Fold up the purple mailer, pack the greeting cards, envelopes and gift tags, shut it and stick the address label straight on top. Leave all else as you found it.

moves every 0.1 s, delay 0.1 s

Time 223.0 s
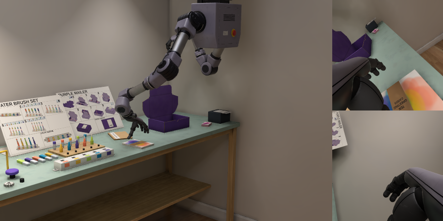C511 R512548999479592532403476505047t515516624i523577625m505578625r486578621l465578609e573574999 L460659868502600504439504421096t515530614i528379615m505379617r482377611l457384592e502561837

L500521501t500499501i500502501m500502501l500501501
L500511500t500499501m500501501
Lt500494503i500504502m500503501
L500501500t500485506i500508503m500505501
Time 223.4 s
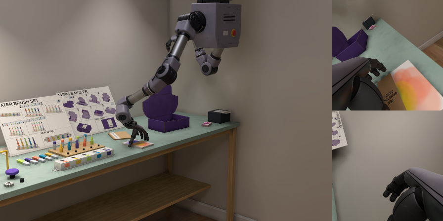C511 R512548999479592532403476505047t515516624i523577625m505578625r486578621l465578609e573574999 L460669868502600504439504421096t515525617i527382616m505380617r483381613l458386594e500567846

Lt500502498i500499499m500500501
Lt500502499i500499499m500499500
Lt500494502i500502501m500501501
Lt500490504i500505503m500504501r501506505l501506505
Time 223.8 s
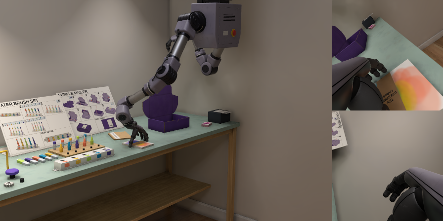C511 R512548999478592532403476505047t515516624i523577625m505578625r486578621l465578609e573574999 L460669868502600503439504421096t515522619i527384617m505382618r483381613l458386594e500567846

Lt500486504i500507503m500504501
Lt500488503i500505502m500503501r501505504l501505504
Lt500489503i500505502m500503501r500503502l501503502
Lt500487502i500506503m500505503r500503502l501503502
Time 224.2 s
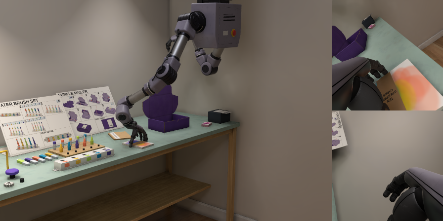C511 R512548999478592532403476505047t515516624i523577625m505578625r486578621l465578609e573574999 L459669868501600503439503421096t515513622i526391620m505386619r483386618l459392599e500567846

Li500506503r500504502l501503502
Lt501487502i500507503m500504502r500504502l501503502
Lt501487502i500508503m500503502r500504502l501503502
Lt501486503i500508503m500503502
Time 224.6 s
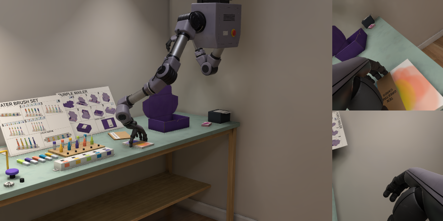C511 R512548999478592532403476505047t515516624i523577625m505578625r486578621l465578609e573574999 L459669868501600503439503421096t514511622i526392622m505391622r484391621l460396602e500567846

Lt501485503i500509503m500503502r500505501l500502501
Lt501485503m500504501r500505501
Lt501483503i500509503m500504501r500504501l500501501
L501501501r500502501
L501500501l500501501
Lt501482503i500509503r500503501
Lr500504501
Li500510503m500504501
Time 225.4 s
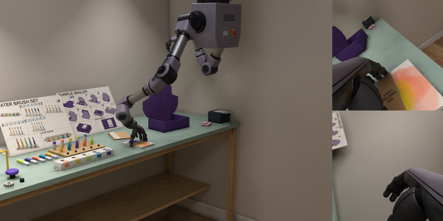C511 R512548999478592532403476505047t515516624i523577625m505578625r486578621l465578609e573574999 L460668868502600503439504421096t514510622i526393623m505392623r484392621l461400604e500567846

hold
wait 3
R499500500 L500494500
R498500500 L500485500t502481504i500509503r500504501
R498500500500500499500 L499471498
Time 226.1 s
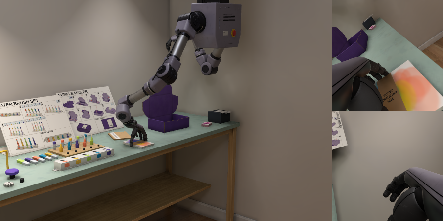C511 R512548999479592532403476505047t515516624i523577625m505578625r486578621l465578609e573574999 L460666868502600503439504421096t515510622i526393623m505392624r484392621l461400604e500567845

L499462500500498500500
L497469507501492500500
L495483514501486500500
L493488518501484500500t500482503i500510503r500505501
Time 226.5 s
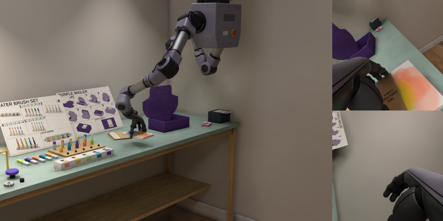C511 R512548999479592532403477505047t515516624i523577625m505578625r486578621l465578609e572574999 L459653870501600503446503416096t516510623i526392623m505392624r484392621l461400604e502557832

L492489517502483500500
L493489517502483500500
L493489517501483500500
L492490517501483501500t499482502i500509502r500504501
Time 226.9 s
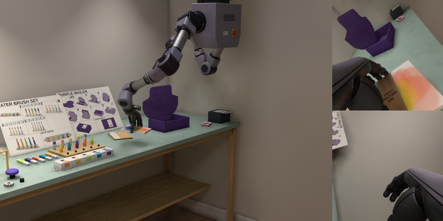C511 R512548999479592532403477505047t515516624i523577625m505578625r486578621l465578609e571574999 L456649878500600505469505405096t516510623i526392623m505392624r484392621l461400604e502552827

L492489517501483501500
L493489517501483501500
L493489517501483501500i500510503m500506501r500506502
L493489517501483500500t499484502i500511504r500506502
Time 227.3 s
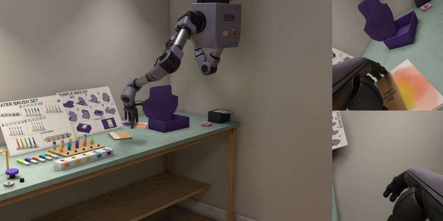C511 R512548999479592532403477505047t515516624i523577625m505578625r486578621l465578609e571574999 L452644885498600505495505400096t515508623i526391622m505391623r484391621l461400604e504549824

L493489517501484500500
L492489517501484501500i500511503r500508502
L492489517501483501500i500511503r500508502
L493489517501483501500t499484502i500510503r500508502
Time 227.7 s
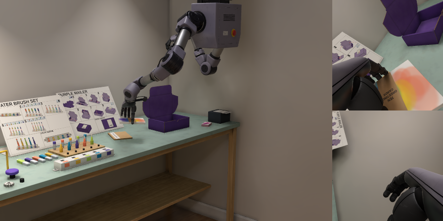C511 R512548999479592532403477505047t515516624i523577625m505578625r486578621l465578609e571574999 L448639893496600506520507402096t515508623i526391623m505391624r484391621l461400604e507550823

L493489518501483501500i500510503r500507502
L493490518501483501500i500510503r500507502
L493490516501484501500t498484502i500510503
L496494510500490501500i500510503
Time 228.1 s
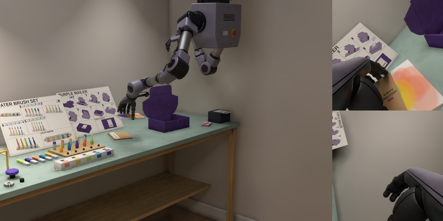C511 R512548999479592532403477505047t515516624i523577625m505578625r486578621l465578609e571574999 L445634901494600506545508411096t515508623i526391623m505391624r484391621l461400604e515557827

L498498503i500510503r500508502
L499500500500500500500t499484502i500510503r500508502
Lt500484502i500510503m500506501r500508502
Li500510503r500508502
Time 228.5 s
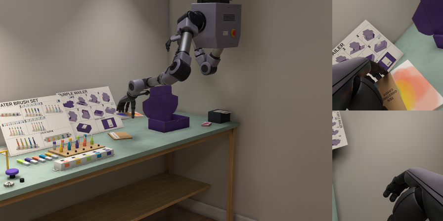C511 R512548999479592532403477505047t515516624i523577625m505578625r486578621l465578609e571574999 L444633902494600506550508414096t514509623i526391623m505391624r484391621l461400604e517560829

Li500510503r500508502
Li500510503r500508502
Li500510503r500508502
R499499500 Li500510503r500508502
Li500509503r500508502
L500499500i500509503
Li500509503r500509502
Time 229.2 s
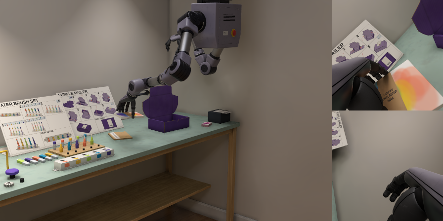C511 R511548999479592532403477505047t515516624i523577625m505578625r486578621l465578609e571573999 L444633902493600506550508414096t515509623i526391623m505391624r484391621l461400604e517560829

Li500509503r500509502
Li500509503r500509502 B498501497
Li500509503r500508502 B493503489
Li501509503r500508502 B486507477
Li501509503m500505501r500508502 B478511464
